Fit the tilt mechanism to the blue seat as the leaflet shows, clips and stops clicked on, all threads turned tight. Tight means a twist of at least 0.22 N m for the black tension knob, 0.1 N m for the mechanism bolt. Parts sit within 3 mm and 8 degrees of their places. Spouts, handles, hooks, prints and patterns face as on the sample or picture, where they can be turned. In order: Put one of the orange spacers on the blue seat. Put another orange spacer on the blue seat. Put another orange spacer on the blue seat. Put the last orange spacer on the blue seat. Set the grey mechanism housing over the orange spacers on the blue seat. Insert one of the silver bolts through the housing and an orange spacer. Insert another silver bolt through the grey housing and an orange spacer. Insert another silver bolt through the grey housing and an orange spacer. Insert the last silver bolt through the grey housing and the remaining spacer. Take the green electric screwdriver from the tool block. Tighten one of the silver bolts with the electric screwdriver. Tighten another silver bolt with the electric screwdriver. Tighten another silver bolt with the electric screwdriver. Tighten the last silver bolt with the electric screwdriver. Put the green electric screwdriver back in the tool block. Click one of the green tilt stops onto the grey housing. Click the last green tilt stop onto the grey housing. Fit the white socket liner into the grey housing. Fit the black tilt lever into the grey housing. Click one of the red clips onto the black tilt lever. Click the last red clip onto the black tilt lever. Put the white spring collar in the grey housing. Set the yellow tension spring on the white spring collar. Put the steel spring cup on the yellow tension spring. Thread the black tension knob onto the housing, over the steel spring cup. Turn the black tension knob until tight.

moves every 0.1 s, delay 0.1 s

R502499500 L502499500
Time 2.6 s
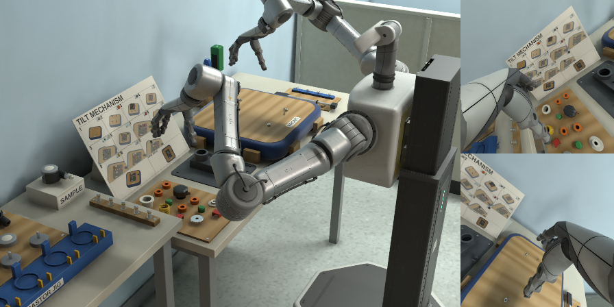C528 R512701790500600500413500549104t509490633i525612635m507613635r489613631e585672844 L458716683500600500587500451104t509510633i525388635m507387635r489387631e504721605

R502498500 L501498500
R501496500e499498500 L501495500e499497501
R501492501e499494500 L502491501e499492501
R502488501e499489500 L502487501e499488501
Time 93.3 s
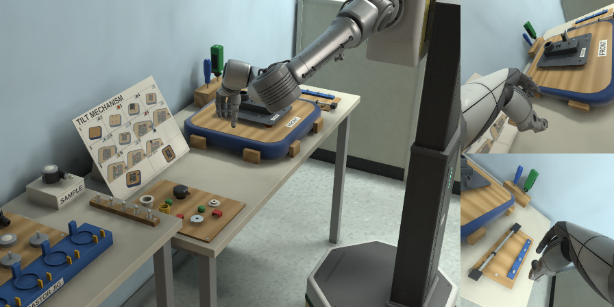C528 R601734890500600500412500548007t517534623i518568624m507547580r489543571e711678866 L497733745501600500534500406061t512488634i525410636m507410636r489410632e528661641

L484510447500482500500
L484510446500482501500
R501503499 L484509446499482501500
R501508499 L484509446499482501500
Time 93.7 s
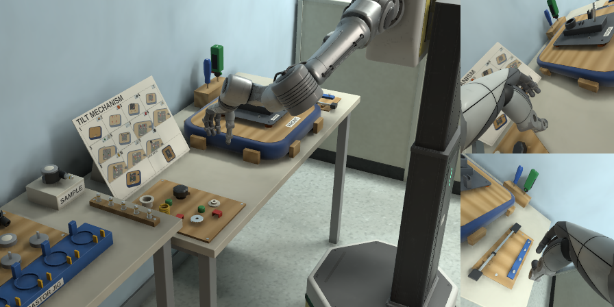C528 R601734890500600500412500548007t517534623i518568624m507547580r489543571e711678866 L490738722501600500558500419061t512488634i525410636m507411636r489410632e540657629

R501517500 L485510447500482501500
R501526501 L484510447500482501500
R501536501 L484510447500483500500
R501542501 L484510448499484500500
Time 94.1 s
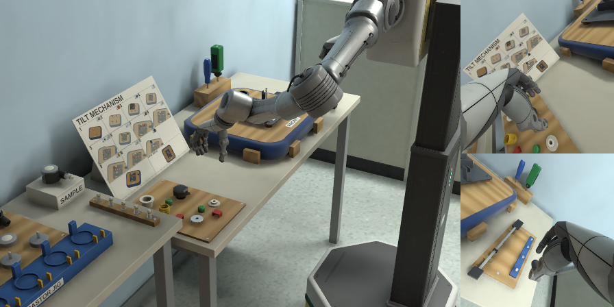C528 R601745890500600500412500548008t517534623i518568624m507547580r489543571e709684862 L482742696501600501579500439061t512488634i525410636m507411636r489410632e553654619

R501541500 L485510449499487501500e514496491
R501535500 L486511452499491501500
R501525500 L489511461500494501500
R501517500 L493511473
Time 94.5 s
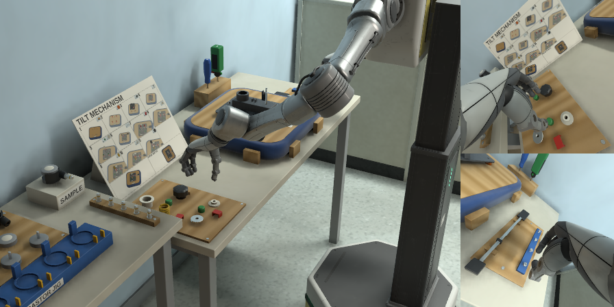C528 R601760890500600500412500548008t517534623i518568624m507547580r489543571e707691857 L476747678500600500587500451061t512488634i525410636m507411636r489410632e556652617

R502512500 L497511486
R502510500 L499509496499500500500
R501506500 L501505500
hold
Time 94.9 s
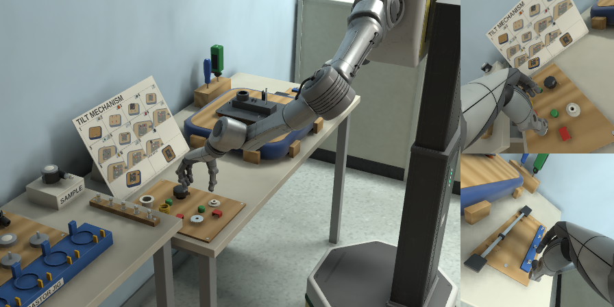C528 R602765890500600500412500548008t517534623i518568624m507547580r489543571e706694855 L475751672500600500588500452061t512488634i525410636m507411636r489410632e557654617

L501499500
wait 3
L501499501
L501499502
hold
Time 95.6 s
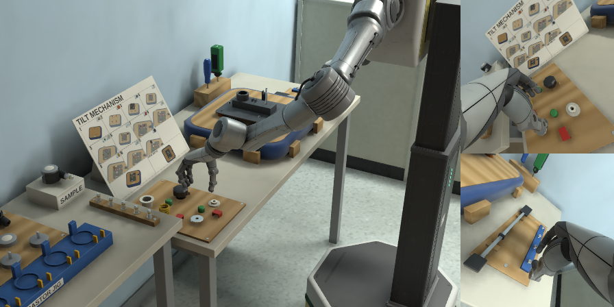C528 R602765890500600500412500548008t517534623i518568624m507547580r489543571e706694855 L475751672500600500588500452061t512488634i525410636m507411636r489410632e557655617

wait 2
Li499499500
Lt499504501i498495501m499510496r499504499
Lt498512501i495487501m498525484r498521491
Lt497518499i493482499m499539460r499543468
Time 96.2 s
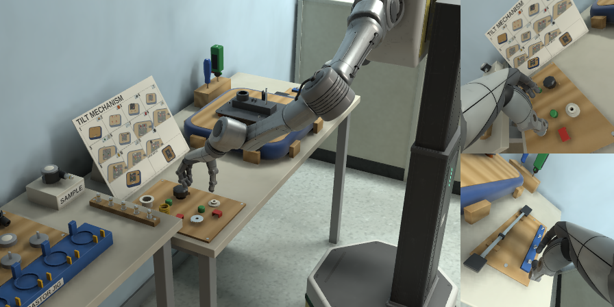C528 R602765890500600500412500548008t517534623i518568624m507547580r489543571e706694855 L475751673500600500588500452063t512491635i524406636m506418633r488413631e557655617

Lt498517498i494485498m501529455r501539451
Lm501513470r501520454
hold
Lm501501494r501500491
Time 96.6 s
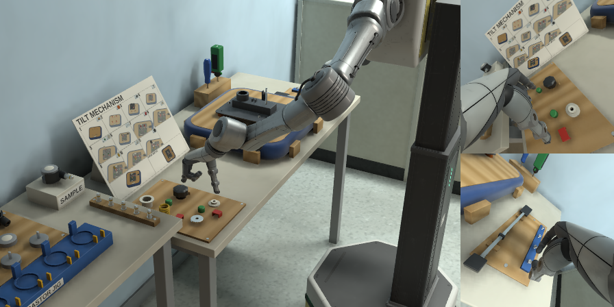C528 R602765890500600500412500548008t517534623i518568624m507547580r489543571e706694855 L475751673500600500588500452073t509510633i517390635m506453585r489457574e557655617

Lr501500497
hold
Lm500500499
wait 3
R502505501
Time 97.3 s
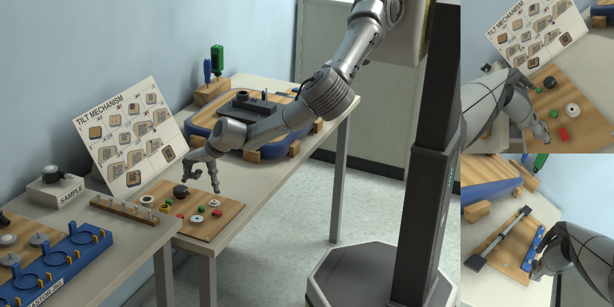C528 R602765890500600500412500548008t517534623i518568624m507547580r489543571e706694855 L475751673500600500588500452072t509510633i517390635m507453581r490457571e557655617

R502510501
R501513501
R501514501
R501512500
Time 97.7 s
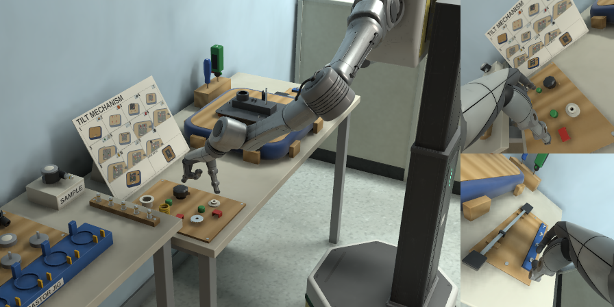C528 R602769891500600500412500548008t517534623i518568624m507547580r489543571e705696854 L475751673500600500588500452072t509510633i517390635m507453581r490457571e557655617

R501508500
R501504500
hold
hold
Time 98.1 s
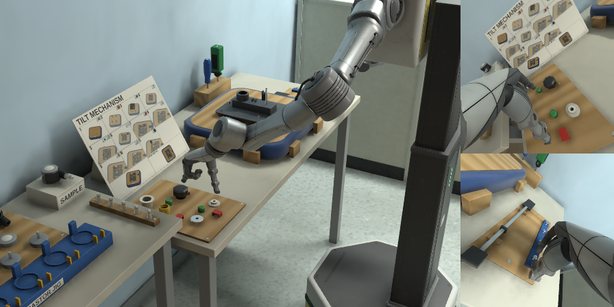C528 R602773891500600500412500548008t517534623i518568624m507547580r489543571e704697852 L475751673500600500588500452072t509510633i517390635m507453581r490457571e557655617

hold
Rt501504500i500497500
Rt501505500i500495500
Rt501506500
Rt501506500i501495500
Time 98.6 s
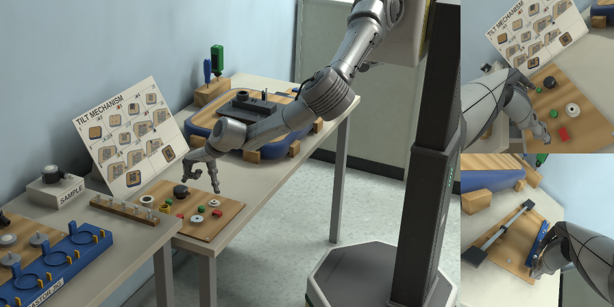C528 R602773891500600500412500548002t518538623i518565624m507547580r489543571e704697852 L475751673500600500588500452072t509510633i517390635m507453581r490457571e557655617

Rt501506500i501495500
Rt500501500i500499500
Rt500503498i500497498r500500499
Rt501505497i501495497m500500497r500500497
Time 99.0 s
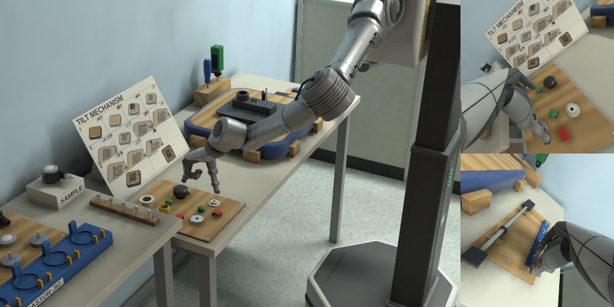C528 R602772891500600500412500548000t518541623i519563624m507547580r489543571e704697852 L475751673500600500588500452072t509510633i517390635m507453581r490457571e557655617

R501499500
R501496500t500505499m500500496r500500497
R501494500t500505499m500500497r500500497
R501493500t500504499i500497499m500500497r500500497
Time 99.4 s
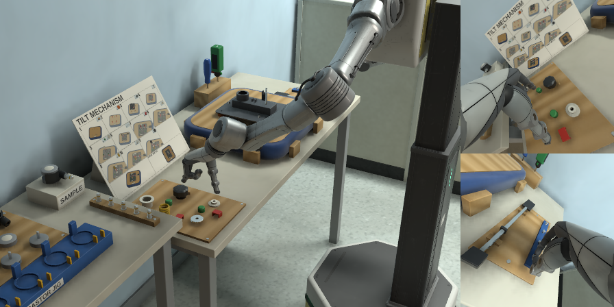C528 R602771891500600500412500548000t518542622i519562623m507547576r489544567e704697853 L475751673500600500588500452072t509510633i517390635m507453581r490457571e557655617

R500492500t500502499i500498499m500500497r500501497
R500490501m500501498
R500489501r500501500
R500491501i500497499m500500501
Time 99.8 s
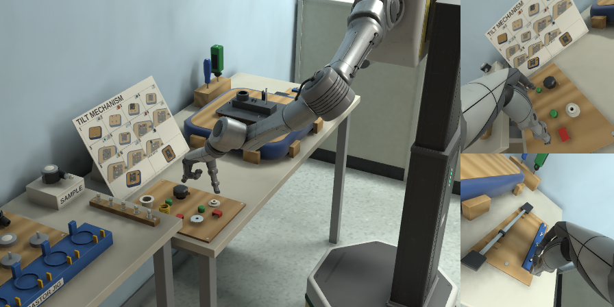C528 R602767891500600500412500548000t518543622i519562623m507548572r489545564e705695854 L475751673500600500588500452072t509510633i517390635m507453581r490457571e557655617

R500493501
hold
hold
hold
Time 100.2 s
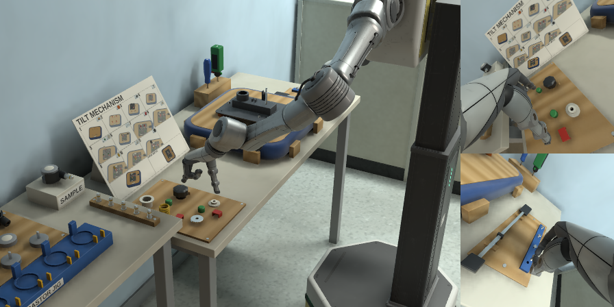C528 R601766891500600500412500548000t518543622i519562624m507547573r489545565e705694855 L475751673500600500588500452072t509510633i517390635m507453581r490457571e557655617

R500494500 Lt501495501i500503501
R499487499 Lt501491501i499506501
R493478495 Lt502489500i500509500
R486472489 Lt502490500i500510500
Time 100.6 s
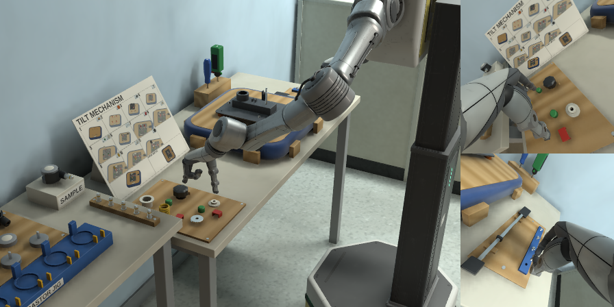C528 R601762891500600500412500548000t518543622i519562624m507547573r489545565e705694856 L475751673500600500588500452062t510503634i516396636m507453581r490457571e557655617

R474472482500500501500 Lt502490500i500508499
R464475475 Lt502490500i500509499
R458481471500500501500 Lt502490500i500509500
R456487470e462522499 Lt502490500i500510500
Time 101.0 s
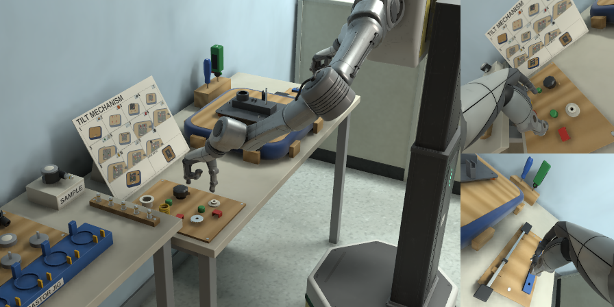C528 R588751882499600500412499548000t518543622i519562624m507547573r489545565e700696857 L475751673500600500588500452043t512490634i517408635m507453581r490457571e557655617

R456489470500500502500t500503499i501496498e459522497 Lt502490500i500510500
R456489470m500501499 Lt502491500i500511500
R456489469500500502500t500504499m500501498r500500499 Lt501493500i500511500
R456489470t500504499i501495498m500501498r500501498 Lt501493500i500505500
